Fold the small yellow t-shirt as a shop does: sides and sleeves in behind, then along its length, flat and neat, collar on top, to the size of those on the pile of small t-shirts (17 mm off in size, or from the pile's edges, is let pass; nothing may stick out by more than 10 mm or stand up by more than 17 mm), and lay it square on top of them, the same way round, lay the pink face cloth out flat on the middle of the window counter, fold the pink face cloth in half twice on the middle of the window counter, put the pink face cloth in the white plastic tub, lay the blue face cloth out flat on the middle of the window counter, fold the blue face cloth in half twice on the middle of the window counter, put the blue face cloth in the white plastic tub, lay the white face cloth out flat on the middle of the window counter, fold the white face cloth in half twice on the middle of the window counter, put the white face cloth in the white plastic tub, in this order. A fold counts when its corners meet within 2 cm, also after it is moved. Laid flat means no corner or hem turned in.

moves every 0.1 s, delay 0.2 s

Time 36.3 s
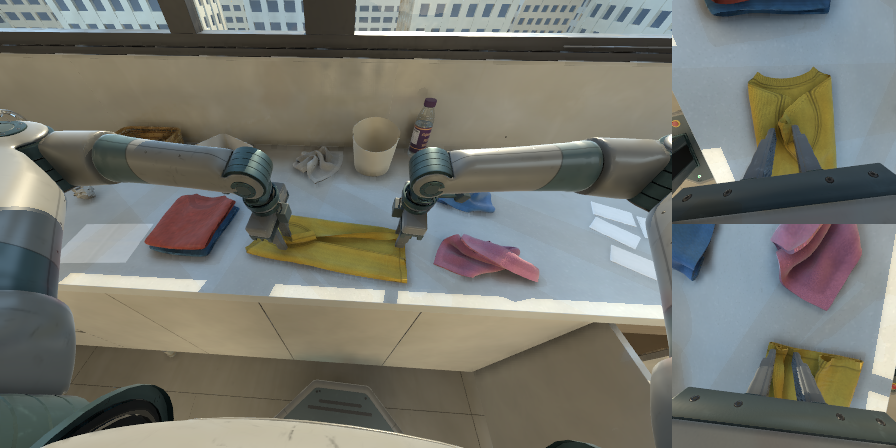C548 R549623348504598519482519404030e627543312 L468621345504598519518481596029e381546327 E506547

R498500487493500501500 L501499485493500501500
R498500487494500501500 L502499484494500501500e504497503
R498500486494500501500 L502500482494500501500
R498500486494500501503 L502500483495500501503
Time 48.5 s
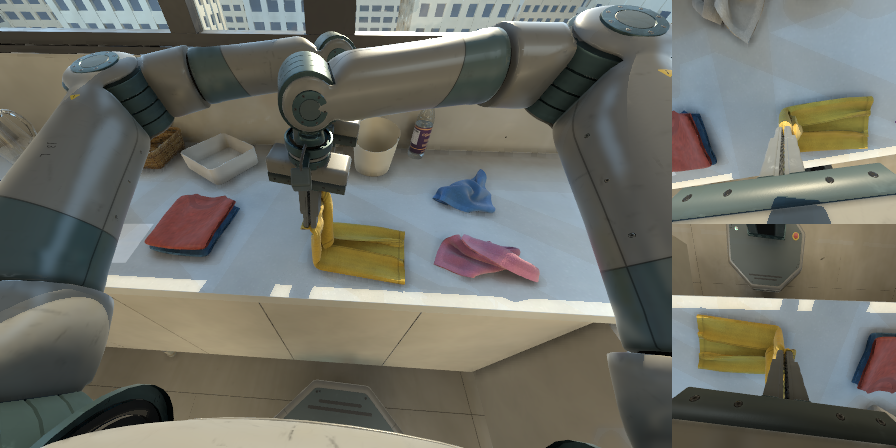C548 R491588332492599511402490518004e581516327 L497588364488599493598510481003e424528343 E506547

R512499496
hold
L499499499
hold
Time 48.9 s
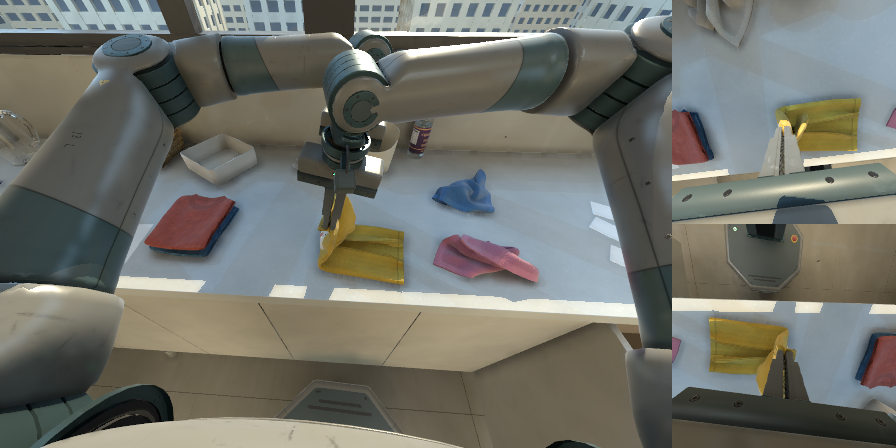C548 R500587330486598511403484518004e593518324 L506587362483598495597516482003e435524343 E506547

hold
hold
hold
hold
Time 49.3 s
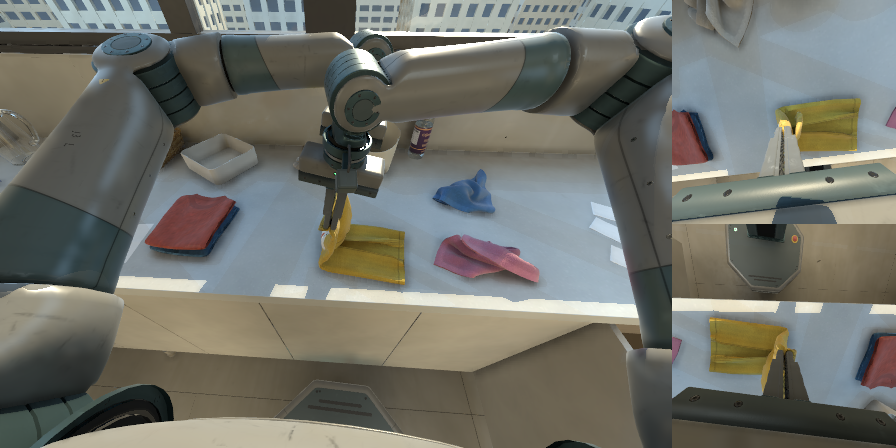C548 R500587330487599511403485518004e594518324 L506587362483598495597515482003e435524343 E506547

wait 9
R500499499501500501500
hold
hold
R500499499500500500500
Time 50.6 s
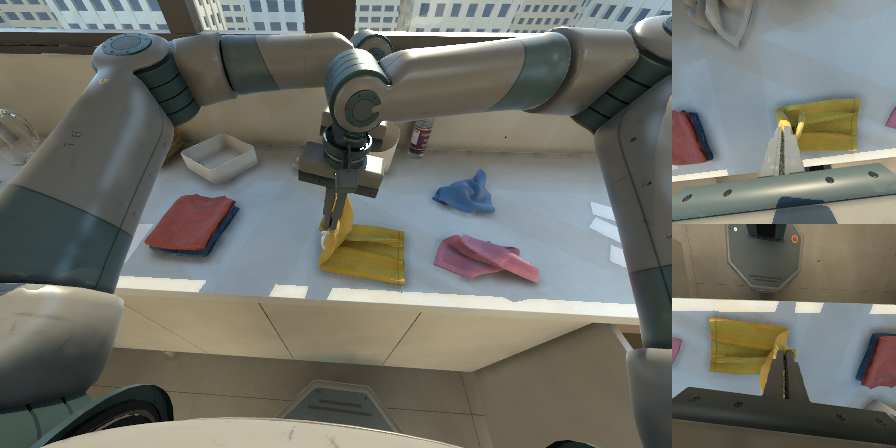C548 R500587330486598511403485518004e594518324 L506587362483598495597515482003e435524343 E506547

hold
hold
hold
hold
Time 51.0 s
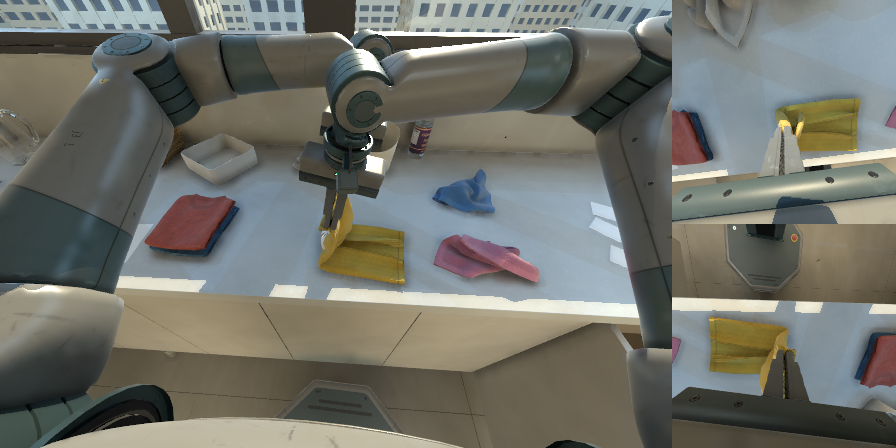C548 R500587330486598511403484518004e594518324 L506587362483598495597515482003e435524343 E506547

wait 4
R510506497500500502500 L510506497500500502500
R521513494501500504500 L521513495501500504500
R530521493501500506500 L530520493501500506500
R533524492501500506500 L533523493502500507500
R531524492501500506500 L531524493501500506500
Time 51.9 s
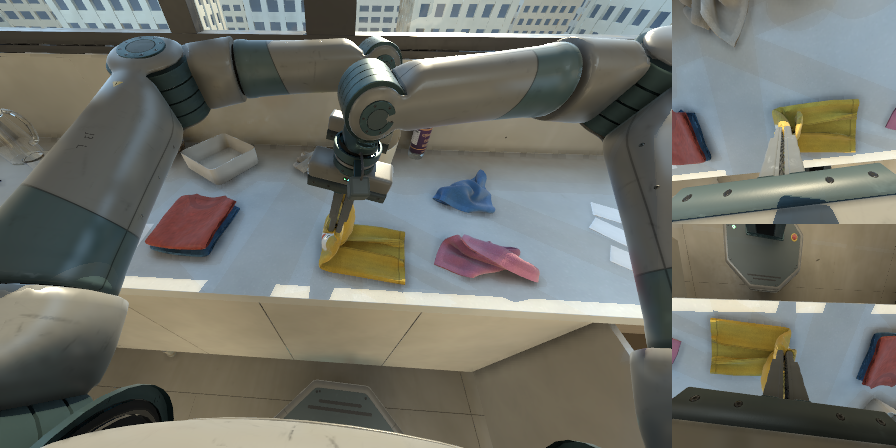C548 R504590329484598512403482518004e598520323 L510590361481598495597518482003e440524344 E506547

R528523493501500505500 L528524493501500506500e541511499
R526523493501500505500 L525523493502500505500
R525523494500500505500e537524482 L524522493502500505500
R524522494501500505500 L524521494502500504500
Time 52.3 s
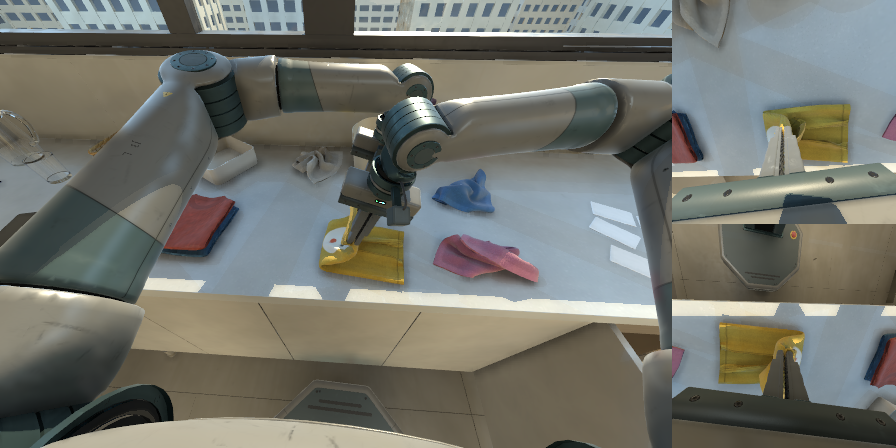C548 R514598327477596513405475518004e612528319 L520598359473596495595525482003e453528344 E506547

R523521494501500505500 L523521494501500504500
R521521494501500504500 L522521495501500504500
R521520494501500504500 L521520495501500504500
R520519495501500503500 L520519495501500504500
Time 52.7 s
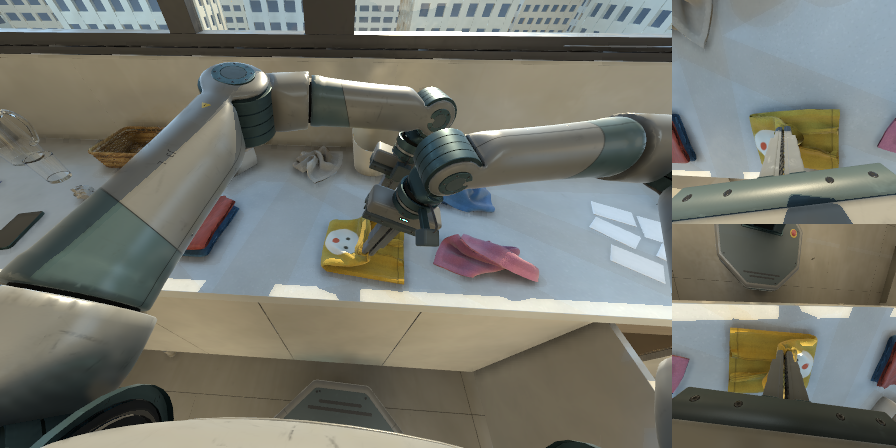C548 R523606326471595514407469517004e625536313 L528606357468595497594531482003e465532343 E506547

R519518495500500503500 L519518495
R518517495500500502500 L518517495501500502500
R517516495 L516516495
R516515495500500501500 L515515496501500501500
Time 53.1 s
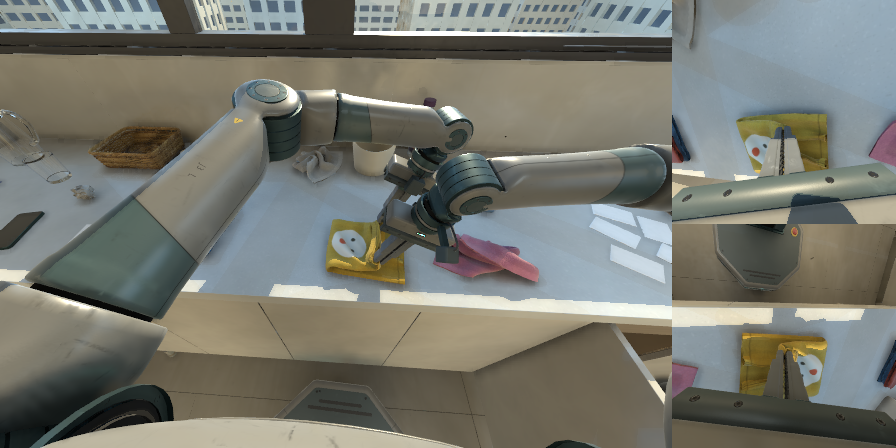C548 R529613324467593515408465517004e634543306 L536612356464593497592535483003e476537341 E506547

R514514496 L515513496501500501500
R513512496500500502500 L514512496e523510493
R512511496 L512511496501501501500e521509493
R508507497 L508507497e515506495
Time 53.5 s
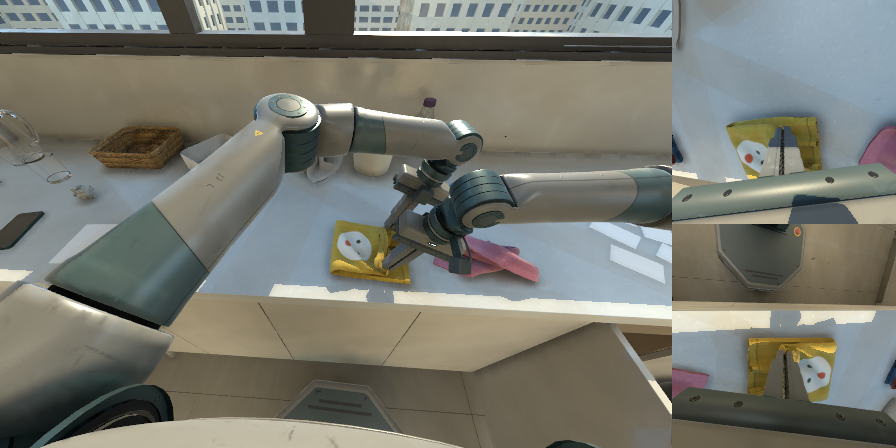C548 R535618323466593515408464517004e640548300 L541618355463593498592536483003e483541339 E506547

Le509504497
R500500499 L499500499500500500500
hold
hold
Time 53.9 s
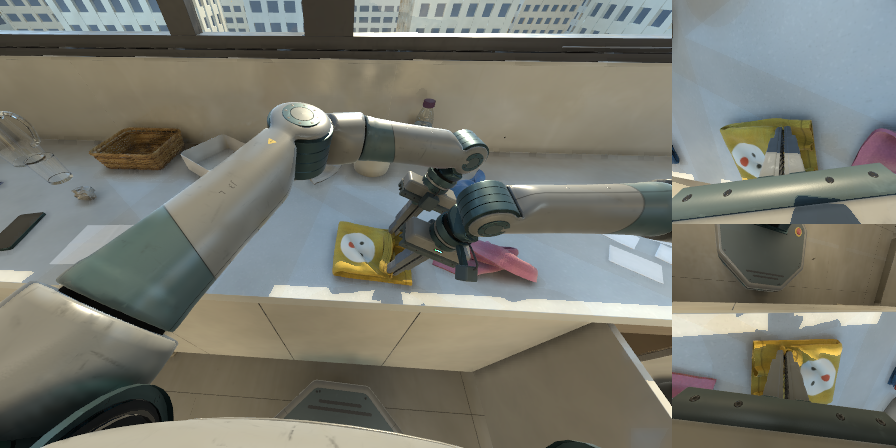C548 R538621322465592515409462517004e644551296 L544621354462592499591537483003e487544337 E506547

hold
L500499499
hold
R497500499
